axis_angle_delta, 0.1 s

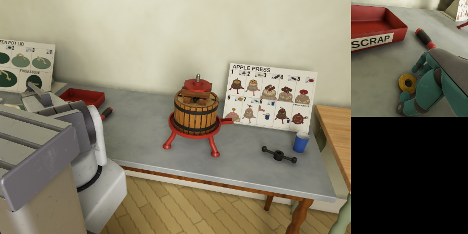R 541 478 8, 24 19 -95, 63 -78 0, 26, tips 16 17 107, 16 79 107, 6 36 87, -9 31 78, -18 32 70. Base. Camera -342 -429 771, 79 29 -53, 36 -93 3

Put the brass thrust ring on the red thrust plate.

position: 0.0 0.1 -0.6; gripper: 2.7; thumb: 0.0 -0.1 0.0; index: 0.0 0.1 -0.1; middle: 0.0 0.0 0.1; ring: 0.0 0.0 0.0; little: 0.1 0.0 0.1
base: 0.0 0.0 0.0
